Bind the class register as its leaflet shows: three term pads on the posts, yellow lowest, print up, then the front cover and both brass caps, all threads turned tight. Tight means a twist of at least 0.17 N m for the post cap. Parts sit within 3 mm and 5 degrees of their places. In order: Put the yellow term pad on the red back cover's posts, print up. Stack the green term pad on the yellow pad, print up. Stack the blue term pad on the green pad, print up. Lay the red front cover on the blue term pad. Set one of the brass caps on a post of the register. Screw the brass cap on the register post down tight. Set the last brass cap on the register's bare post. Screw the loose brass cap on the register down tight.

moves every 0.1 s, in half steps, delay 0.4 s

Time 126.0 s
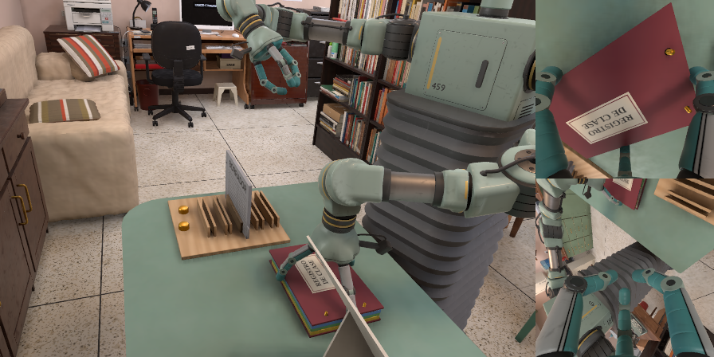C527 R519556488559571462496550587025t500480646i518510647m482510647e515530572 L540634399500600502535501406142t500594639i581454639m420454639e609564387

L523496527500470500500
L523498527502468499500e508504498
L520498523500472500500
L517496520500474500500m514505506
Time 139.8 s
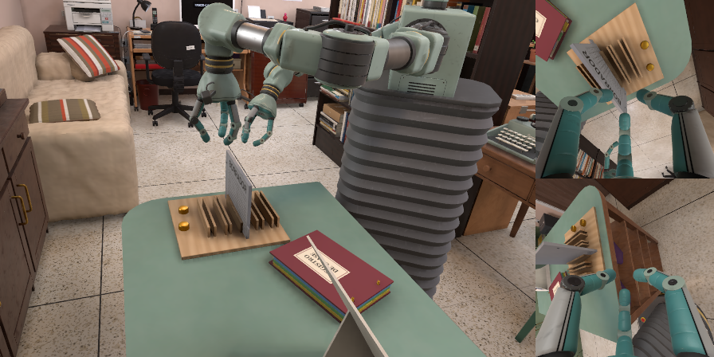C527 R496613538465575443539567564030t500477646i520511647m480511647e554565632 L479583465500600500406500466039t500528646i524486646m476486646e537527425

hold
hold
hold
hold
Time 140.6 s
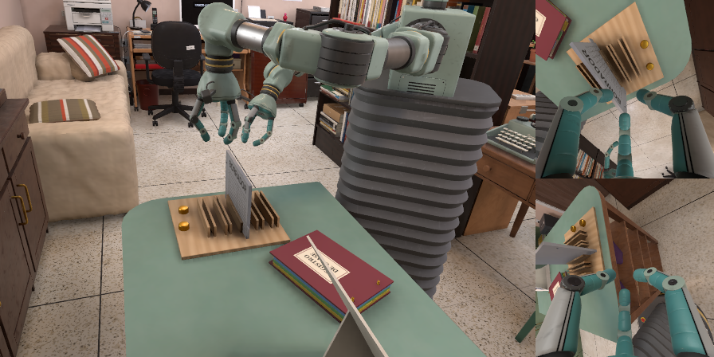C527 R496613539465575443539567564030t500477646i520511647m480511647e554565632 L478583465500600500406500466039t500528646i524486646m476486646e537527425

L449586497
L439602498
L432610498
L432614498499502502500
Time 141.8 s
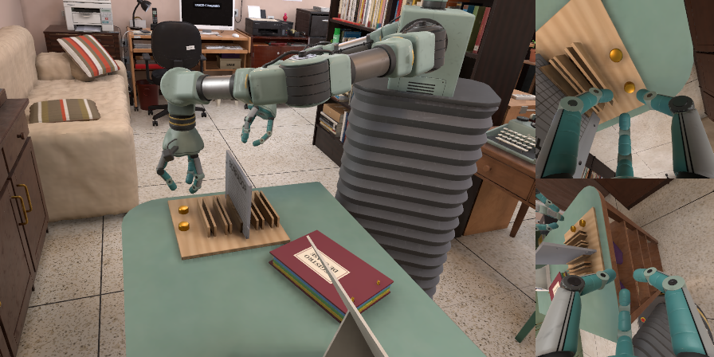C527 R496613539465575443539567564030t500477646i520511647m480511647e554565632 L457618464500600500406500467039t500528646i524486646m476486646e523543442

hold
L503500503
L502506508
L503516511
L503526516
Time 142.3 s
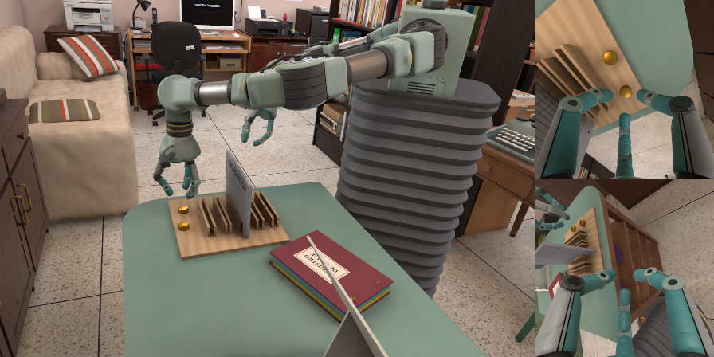C527 R496613539465575443539567564030t500477646i520511647m480511647e554565632 L456620464500600500406500467039t500528646i524486646m476486646e523544444

L503538518
L503544518500502500500
L503546511
L504544507
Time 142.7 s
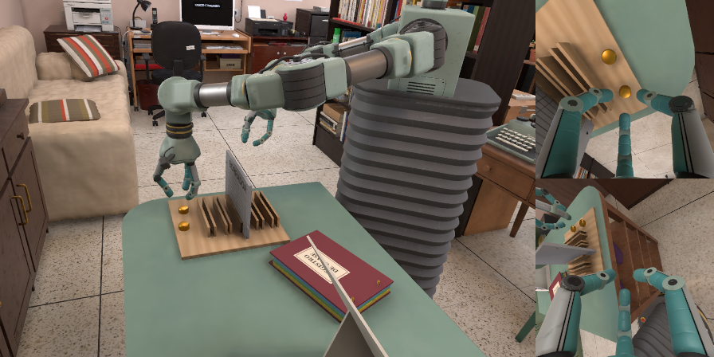C527 R496613539465575443539567564030t500477646i520511647m480511647e554565632 L456622465500600500406500467039t500528646i524486646m476486646e522546445

L504538505
L505532503
L502520501
L502512501
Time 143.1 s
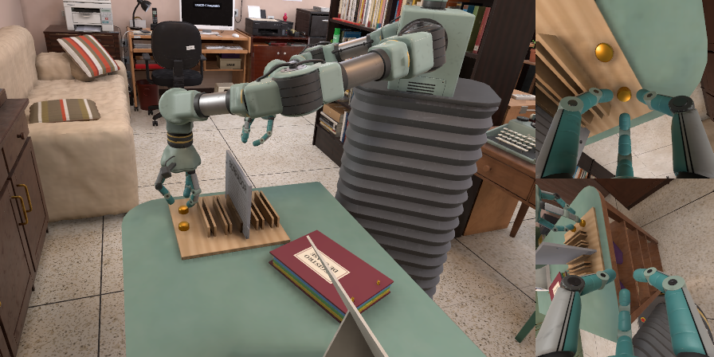C527 R496613539465575443539567564030t500477646i520511647m480511647e554565632 L456629467500600500405500468039t500528646i524486646m476486646e521550448

L502506501
hold
hold
hold
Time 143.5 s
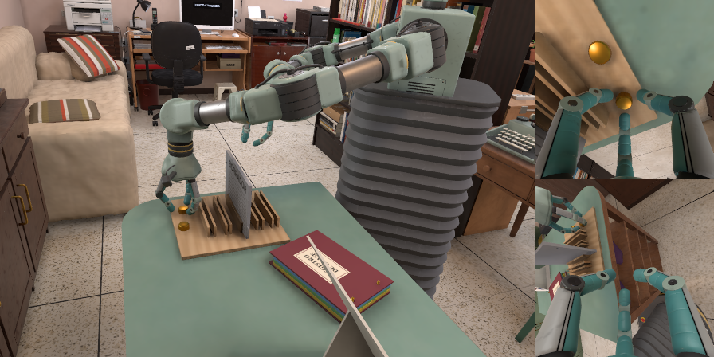C527 R496613539465575443539567564030t500477646i520511647m480511647e554565632 L456634467500600500405500468039t500528646i524486646m476486646e521552449

L507496502t500497500i497502500m503502500
Lt500489500i490506500m510506500
hold
Lt500489500i490506500m510506500
Lt500498499i496502498m504502498
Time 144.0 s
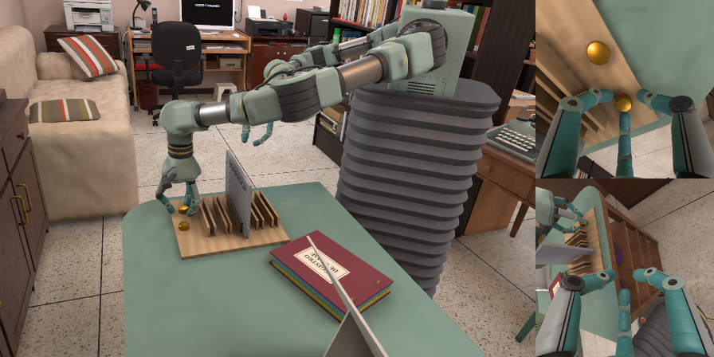C527 R496613539465575443539567564030t500477646i520511647m480511647e554565632 L456635467500600500405500468038t500527646i524486646m477486646e521553449

Lt500495497i493504495m508504495
Lt500492495i488507492m512507492
Li489506494
Lm510506494
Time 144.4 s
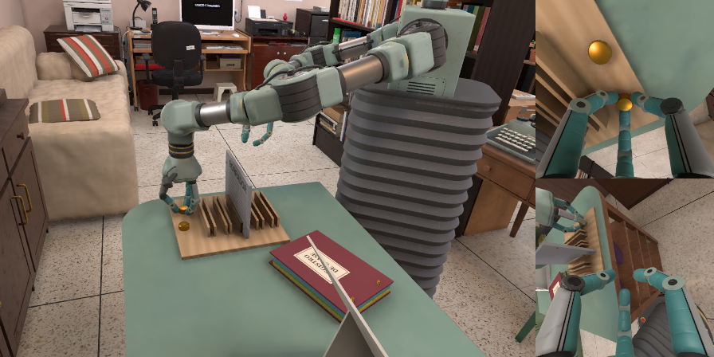C527 R496613539465575443539567564030t500477646i520511647m480511647e554565632 L456634467500600500405500468021t500518647i516491648m484491648e521552449

Lm510506495
hold
hold
L504490501
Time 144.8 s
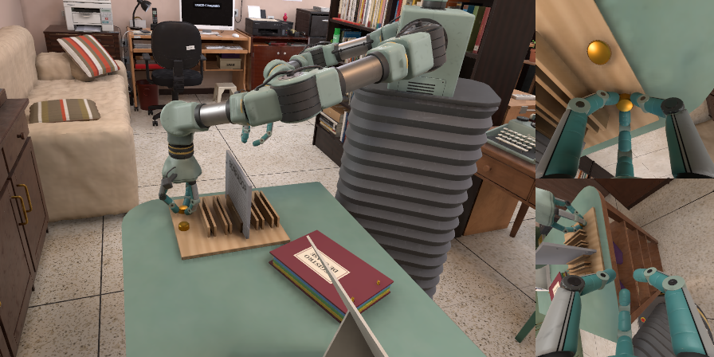C527 R496613539465575443539567564030t500477646i520511647m480511647e554565632 L456635467500600500405500468019t500518646i516491646m485491646e521553449

R500498500 L504482501
R498498501 L504464501
R498496501 L504448501500498500500
R498496501 L507428504500494500500
R499496502 L512414507500488500500
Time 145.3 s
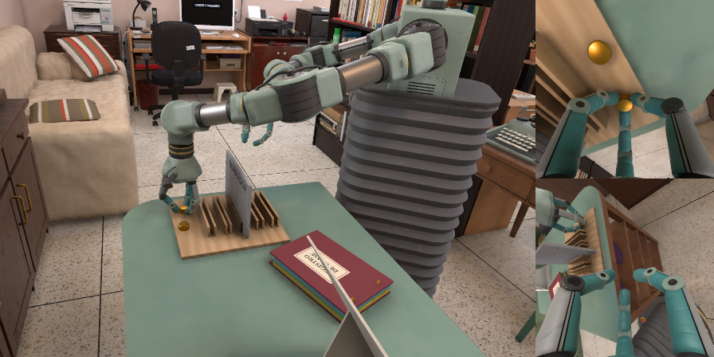C527 R496613539465575443539567564030t500477646i520511647m480511647e554565632 L456634467500600500405500468020t500518646i516491646m485491646e521552449

L519404515500478500500
L527400519500470500500
L532400524500462500500
L535402527500456500500
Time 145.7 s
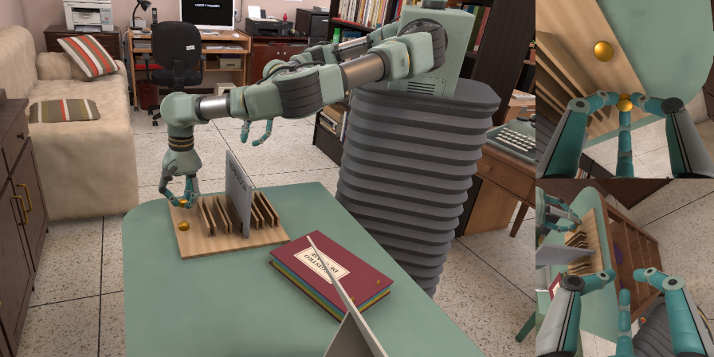C527 R495613539465575443539567564030t500477646i520511647m480511647e554565632 L456627467500600500406500466020t500518646i516491646m484491646e522547445

L538406530500452500500
L538412530500450500500
L540418530499450498500
L538424530499450498500
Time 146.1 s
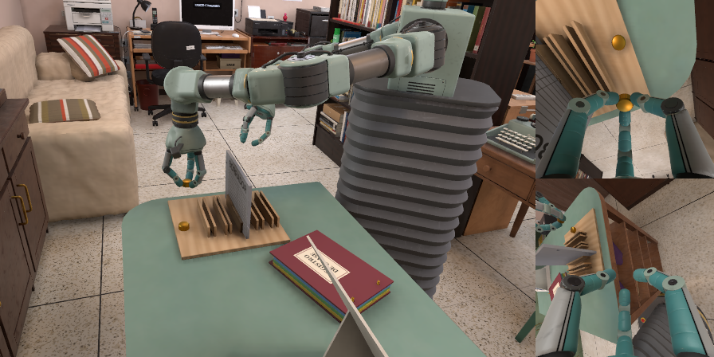C527 R495613539465575443539567564030t500477646i520511647m480511647e554565632 L460612470500600500412500452019t500518646i516491646m484491646e524540440

L538430530499450498500
L538434530500450500500
L540442530500450500500
L540448530500450500500i490504496
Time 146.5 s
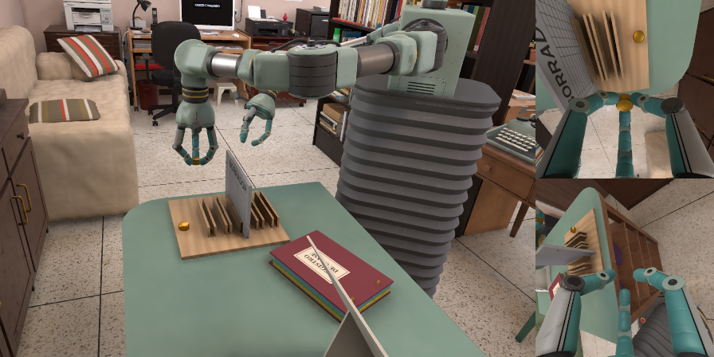C527 R495613539465575443539567564030t500477646i520511647m480511647e554565632 L465599474499600500428499431019t500518646i516491646m484491646e526535437

L541454531500450500500
L538458530500450500500
L538466530500450500500
L538472530502450499500
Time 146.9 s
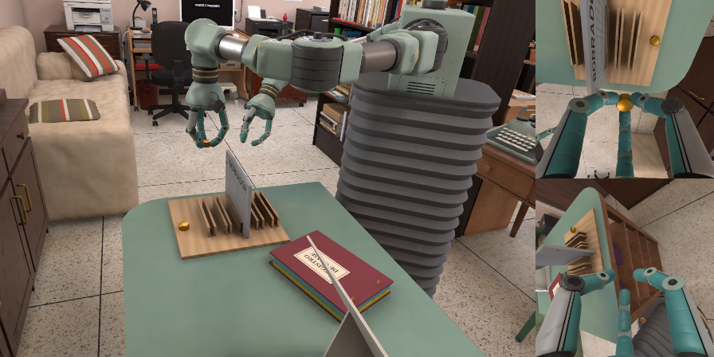C527 R495613539465575443539567564030t500477646i520511647m480511647e554565632 L471590478500600500449499414019t500518646i516491646m484491646e528532435

L538478530502450499500
L538486530500450500500
L538492530500450500500
L538496530500450500500
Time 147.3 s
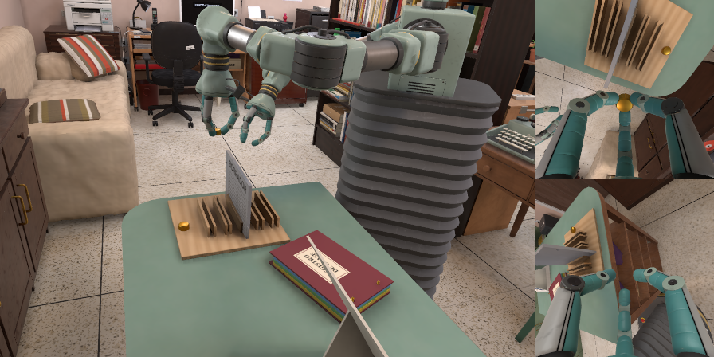C527 R495613539465575443539567564030t500477646i520511647m480511647e554565632 L476584483499600500473499404020t500517646i516491646m484491646e528531435

L538502530500450500500
L538508530499450498500
L538514530500450500500
L538520530502452499500
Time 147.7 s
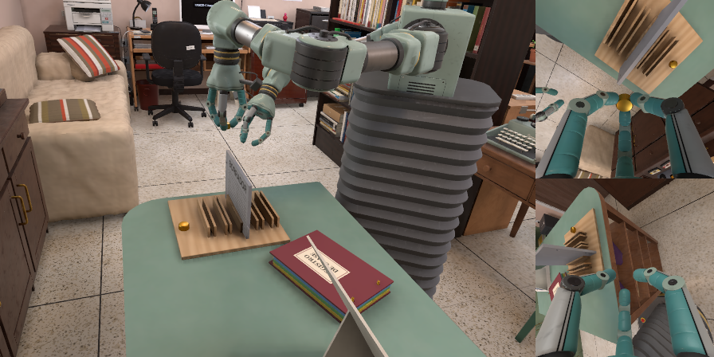C527 R495613539465575443539567564030t500477646i520511647m480511647e554565632 L482583487499600500500500400020t500517646i516491646m484491646e528532434

L536522529502456499500
L533522526500460500500
L525518520500470500500
L519512513500478500500
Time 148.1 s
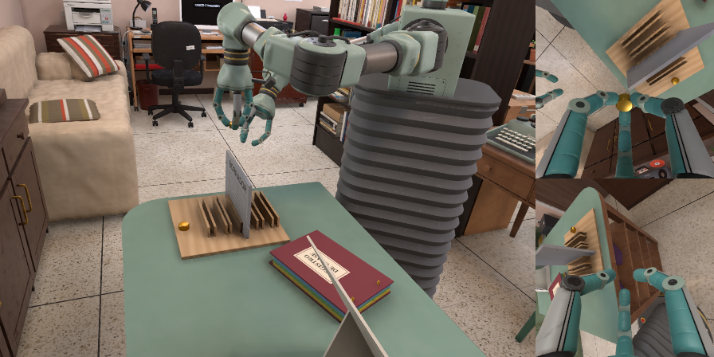C527 R495613539465575443539567564030t500477646i520511647m480511647e554565632 L487584492500600500526500403020t500517646i516491646m484491646e528535435

L511506509
hold
hold
hold
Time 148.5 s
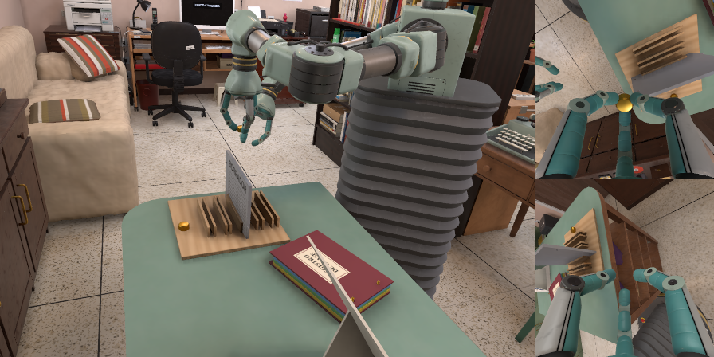C527 R495613539465575443539567564030t500477646i520511647m480511647e554565632 L492588495500600500545500411020t500517646i516491646m484491646e528538435

hold
B499502504
B496506517
B492512535
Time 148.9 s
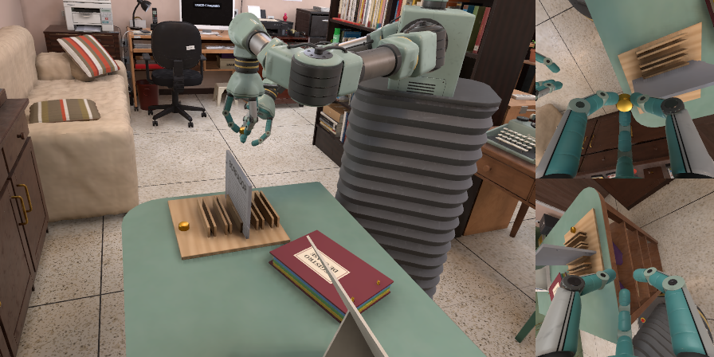C527 R495613539465575443539567564030t500477646i520511647m480511647e554565632 L492589496500600500549500413020t500517646i516491646m484491646e528539436

Li490506495 B487518551
R505496490 B484522561
B483524565
B484523563
B487520554
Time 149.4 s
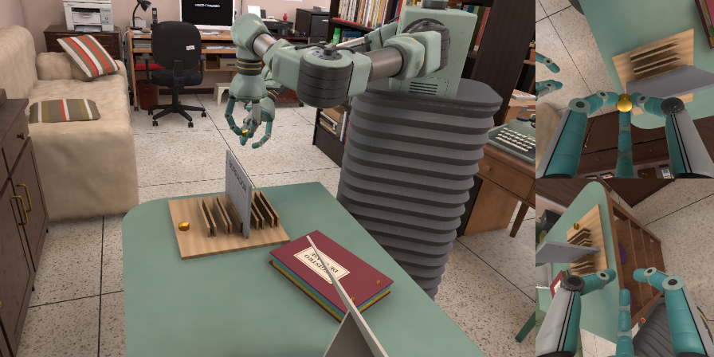C527 R496613528469574440534567566030t500477646i520511647m480511647e548565620 L497589485500600499554500416020t500517646i516491646m484491646e540539422

B491514540
B495507522
B498504513
B498507519
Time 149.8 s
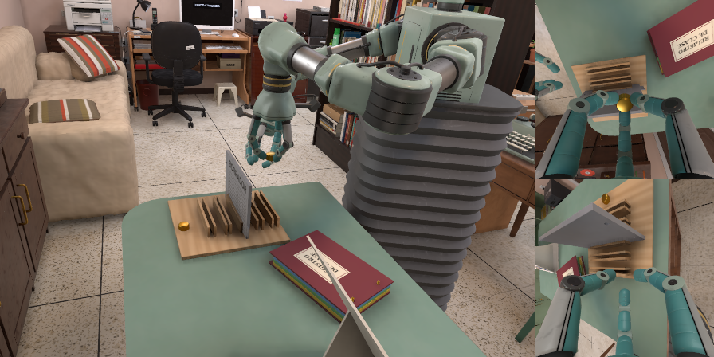C527 R506613491481575437521566572030t500477646i520511647m480511647e539565594 L514589448500600501569501427020t500517646i516491646m485491646e566539398

B496514535
B494521551
R510496486501500502500 B492526562
R509496489 B492528566
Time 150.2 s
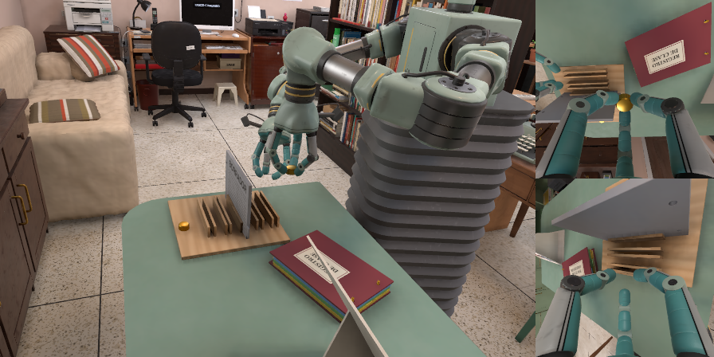C527 R509613481485574435517567572030t500477646i520511647m480511647e536565585 L521589439500600500573500432020t500517646i516491646m485491646e575539392

B492526564
B493522555
B495516541
B498509523
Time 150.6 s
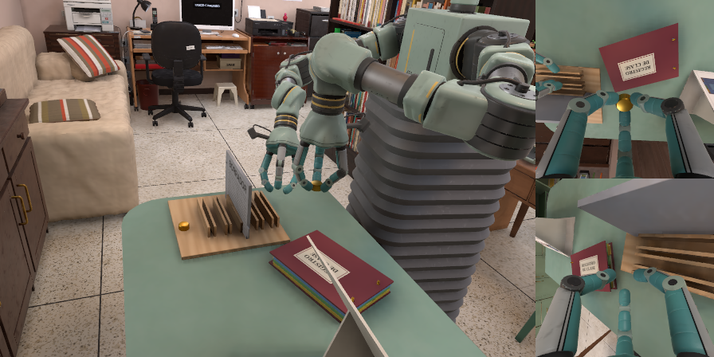C527 R521613453495574433505567574030t500477646i520511647m480511647e531565558 L538589413500600500583500444020t500517646i516491646m485491646e602539374

hold
hold
L501498502
hold
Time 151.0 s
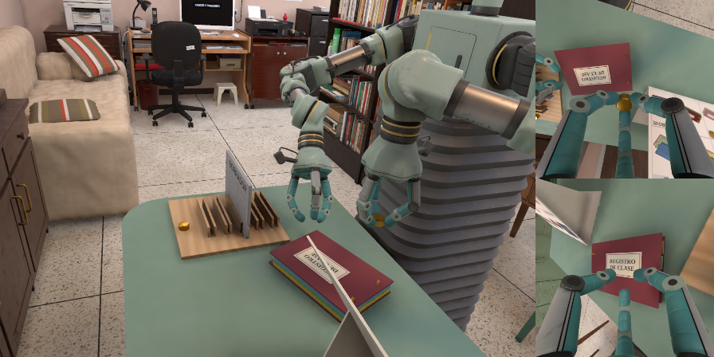C527 R536613429504574433494567574030t500477646i520511647m480511647e530565539 L559589392499600500590501457020t500517646i516491646m485491646e622539364

hold
hold
hold
hold
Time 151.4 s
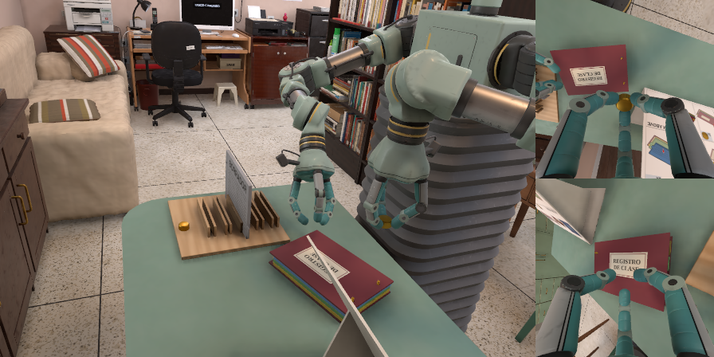C527 R535613429505574433494567574030t500477646i520511647m480511647e530565538 L558589393500600500590500457020t500517646i516491646m485491646e623539364

hold
hold
hold
hold
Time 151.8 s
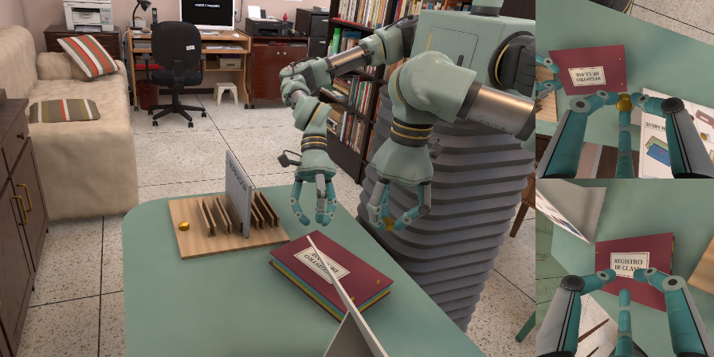C527 R536613428505574433494567574030t500477646i520511647m480511647e530565538 L559589392500600500590500457020t500517646i516491646m485491646e623539364

R502492501 L500506500500498500500
R501490502 L494520500500496500500
R498496501 L486546496500492500500
R498510499500502500500 L477570492500488500500
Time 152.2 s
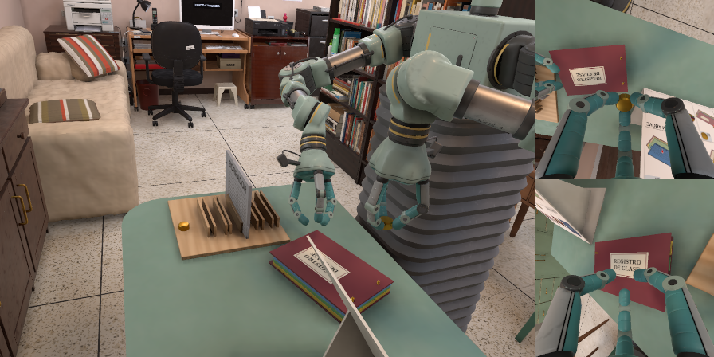C527 R535613428505574433494567574030t500477646i520511647m480511647e530565538 L559589392500600500590500457020t500517646i516491646m485491646e623539364

R498532494 L471596486500484500500
R498552488 L465612481498480501500t500492496i490504495
R500560479 L465616481498480501500
R502560472 L468608483498480501500
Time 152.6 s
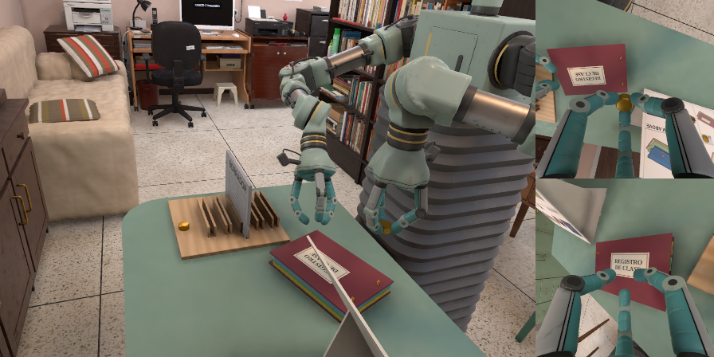C527 R535612428505574433494567574030t500477646i520511647m480511647e530565538 L558593392500600500591500460020t500517646i516491646m485491646e622542365

R504550472 L476584489498484501500
R506542477 L484558495
R504530486 L491532498499494502500
R505524494
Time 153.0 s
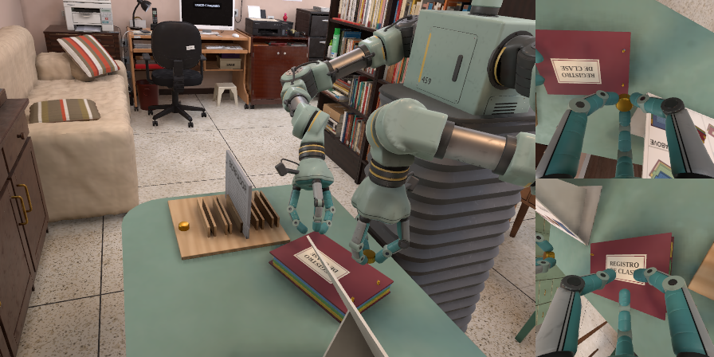C527 R535620426505574433495567574030t500477646i520511647m480511647e532569535 L552610389500600500595500469019t500517645i515491646m484491646e619551367

R502516499
R501510502
Rm499502500 L501496502500500500500
Ri500502501
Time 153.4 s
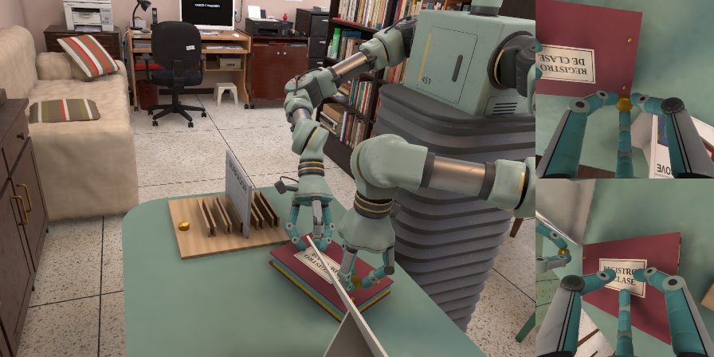C527 R535627422505574433495567574030t500477646i520511647m480511647e535573531 L549620387500600500597500474019t500517645i515490646m484491646e617556369

Ri501503501m499504500
Ri501504501m500505501
Ri501505502
Ri502505502m500506502
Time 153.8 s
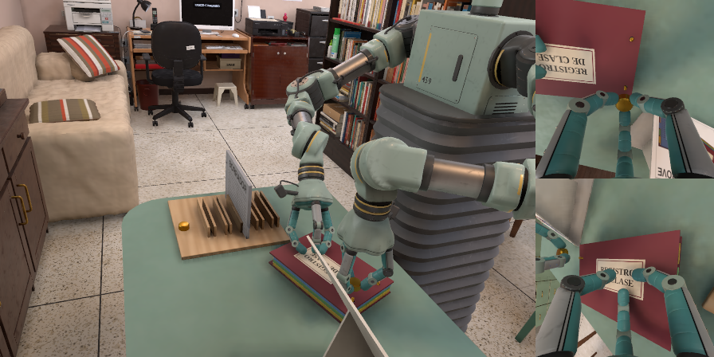C527 R535628422504574433495567574028t500477646i519509646m480508646e536573531 L549620387500600500597500475019t500517645i515490646m484491646e617556369

Ri502506502
Ri502506502m500507502
Ri502506502
Ri502507502m500508502
Ri503507502
Rm500508502 L498498501
hold
Ri503507502
Rm499508502 L501496502t500493497i490506496m511505495
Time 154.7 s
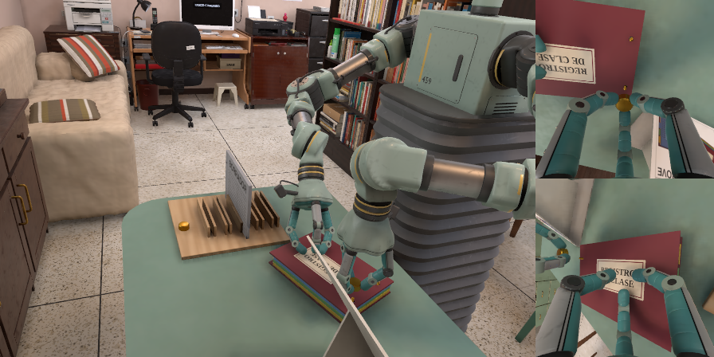C527 R535628422504574433495567574029t500477646i519510646m480510646e535573531 L549620387500600500597500475019t500517645i515490646m484491646e617556369

hold
Rm499509502
Ri503507503
L501500502500498500500
L503502503500492500500
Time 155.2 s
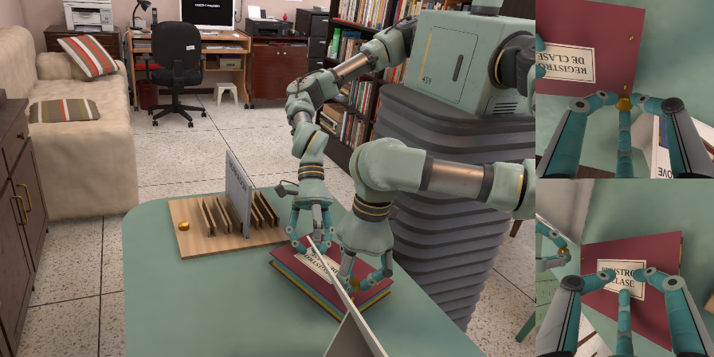C527 R535628421504574433495567574029t500477646i519511646m481510646e535573531 L549620387500600500597500475020t500517645i516491646m485491646e617556369

L506510505500484500500
Ri504507502 L508518506500474500500
Rm499509501 L508524506500470500500
L508528506500472500500i489505494m511507494
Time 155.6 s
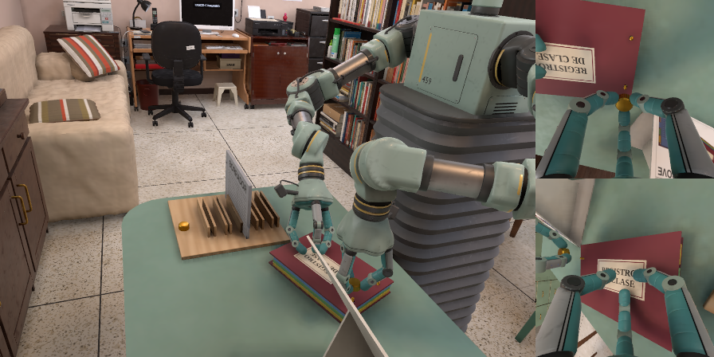C527 R535628421504574433495568574029t500477646i519511647m480511647e535573531 L549620387500600500597500475020t500517645i516491646m485490646e617556369

L506526505500480500500
Ri505507502 L504524505
L501520504
Rm498509502 L501518502
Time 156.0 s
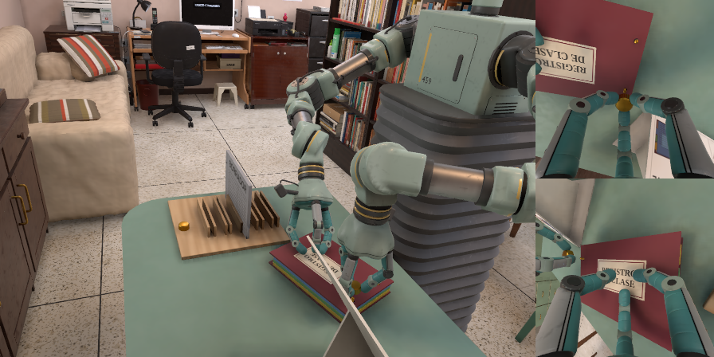C527 R535628421504574433495568574029t500477646i519511647m480511647e535573531 L550623387500600500599500488020t500517645i516491646m485490646e618559370

Rm498509502 L501514502
L501508502
L501504502
Ri505507503
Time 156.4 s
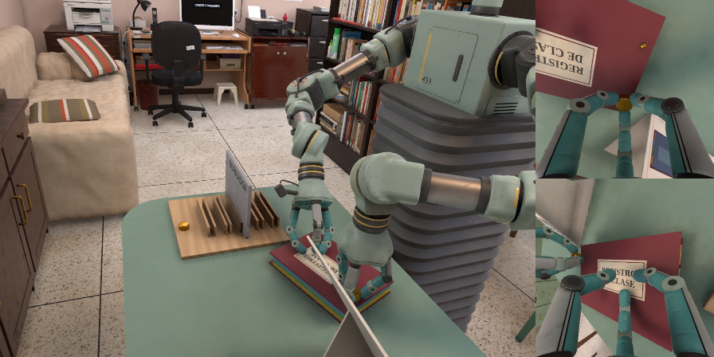C527 R535628421504574433495568574029t500477646i519512646m480511646e535573531 L550627388500600500600500494019t500517645i515491646m484491646e618561370

hold
hold
L501500502500516500500
Ri506507503 L499500502500536500500
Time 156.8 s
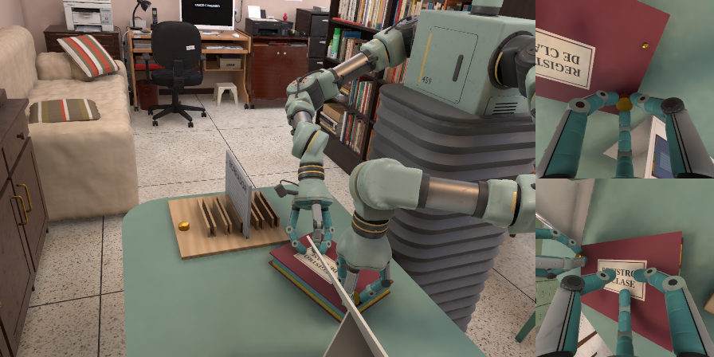C527 R535628421504574433495568574029t500477646i519512646m481511646e535573531 L550629388500600500600500494019t500517645i516491646m485491646e618562371

L499500502500574500500
Rm497509502 L499500502500608500500
L501500502500632500500i491505496m511505495
L501498502500646500500
L501498502500650500500
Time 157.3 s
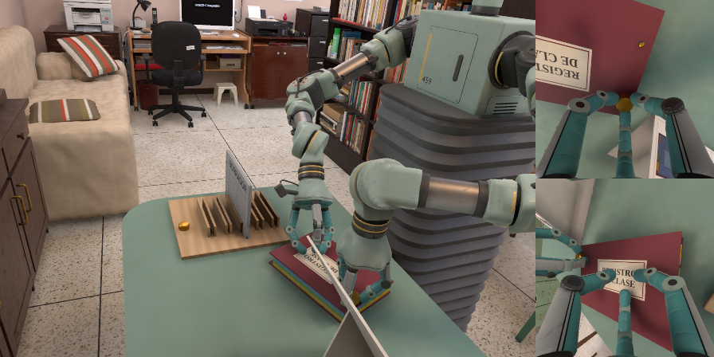C527 R535628421504574433495568574029t500477646i519512647m481512646e535573531 L550629388500600500598500479019t500518645i515491645m484492645e618561370

L501498502500652500500
L501500502500652500500
L501500502500650500500
Rm497509503 L501498502500650500500
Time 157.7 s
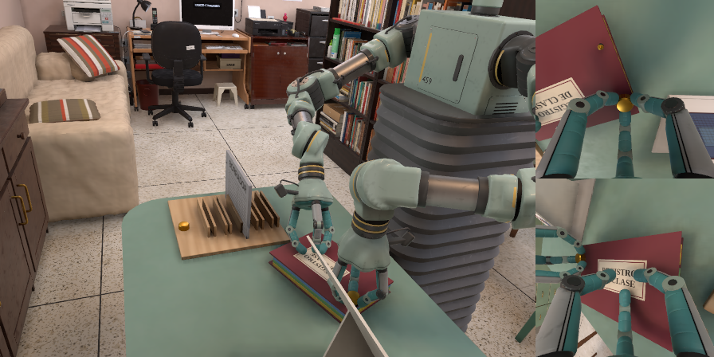C527 R535628421504574433495568574030t500477646i519512647m481512646e535573531 L550629388500600500560500420019t500518645i515491646m485492645e617557369

Ri507507503 L501498502500650500500
Rm496509503 L501500502500652500500e485470498
L501500502498652501500
L501498502498652501500
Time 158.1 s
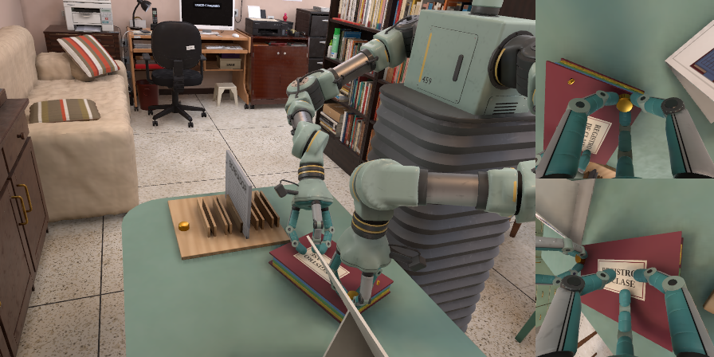C527 R535628421504574433495568574030t500477646i520512647m481512646e535573531 L550629388500600500485500401019t500518645i515491646m485492645e616553369

Rm495509502 L501498502500652500500
L501498502500650500500
L500500500500650500500
L500498500500650500500
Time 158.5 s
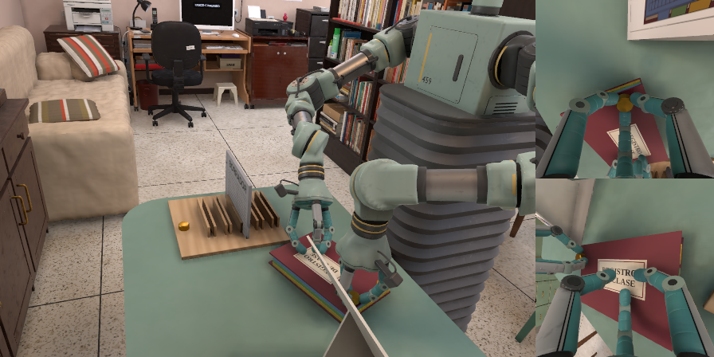C527 R535627421504574433495568573029t500477646i520512647m481511647e535573531 L550629388500600500419500442019t500517645i515491646m485492645e614549368

Rm495509502 L501498502500652500500
L501498502500652500500
L501498502500652500500
Rm494509502 L500500500501652502500
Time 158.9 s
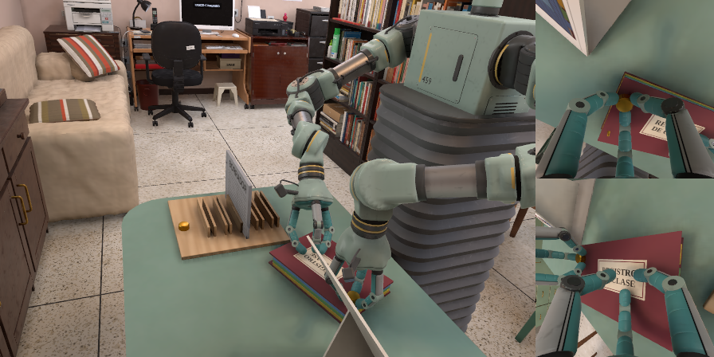C527 R535627421504574433495568574029t500477646i520512647m481512647e535573531 L550629388500600500402500518019t500517645i515491646m484492646e613545368

L500498500501650502500
Ri507507502 L501498502501650502500
Rm494509503 L501498502500650500500i492506496m511504495
L501498502500652500500
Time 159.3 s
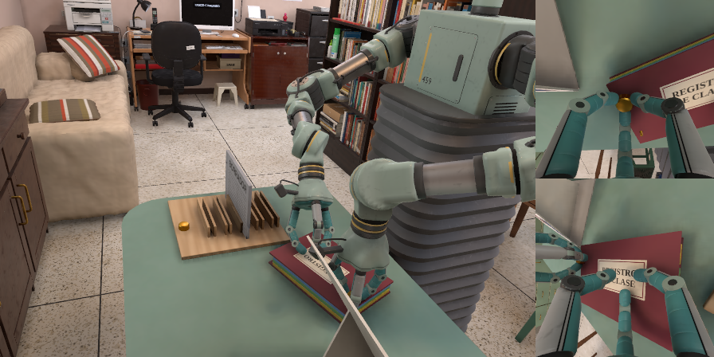C527 R535628421504574433495568574030t500477646i520512647m481512646e535573531 L550629388500600500444500583019t500517645i515491646m484492646e612542368

L501498502500652500500
L501498502500652500500
L501498502500644500500
L501498502500606500500
